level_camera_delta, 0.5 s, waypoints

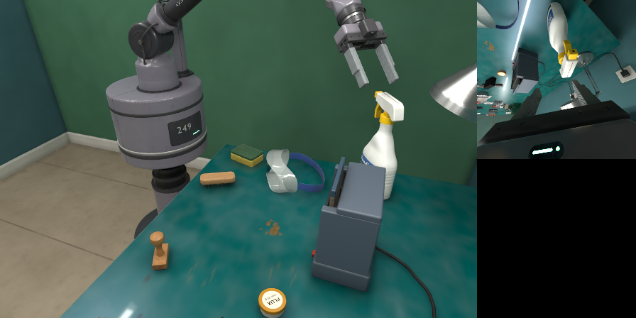R 322 241 761, 24 69 -68, 94 2 35, 75. Camera 556, -2 51 86, 100 4 0

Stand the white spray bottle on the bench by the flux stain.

R540500519493503496500
